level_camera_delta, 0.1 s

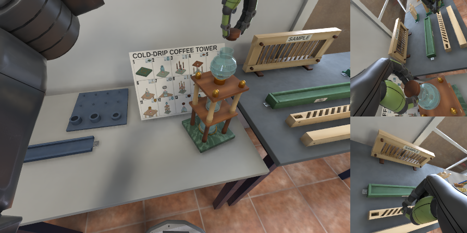R 489 211 410, 0 100 -1, 37 1 93, 0, tips 14 37 124, 19 48 125, 6 44 68, -10 42 60, -21 40 55. L 143 158 423, 0 100 0, -81 0 -59, 31, tips 15 -23 124, 24 -69 125, 6 -69 125, -10 -43 56, -22 -42 51. Base. Camera 1304, 0 75 66, 100 0 0

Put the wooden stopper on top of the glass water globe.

R498499501500500500500t500503499i499502500m500500500r500500500l500500501 L498508502500500499485t501478494i498511497m500512496r500500500l501500500 B500500500
